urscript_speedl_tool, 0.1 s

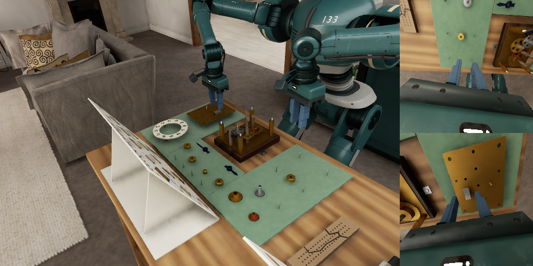R 11 555 1013, 0 100 0, -56 0 83, 38. L 223 437 664, 0 100 1, -41 -1 91, 22. Base. Camera 621, -6 56 83, 99 10 0

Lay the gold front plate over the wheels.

speedl(in_tool([0.000, 0.000, 0.000, 0.00, 0.00, 0.00]), a=5) # right
rq_move(167) # right
speedl(in_tool([-0.100, -0.185, 0.009, 0.04, 0.09, -0.20]), a=5) # left
rq_move(203) # left
set_base([0.000, 0.000, 0.00])
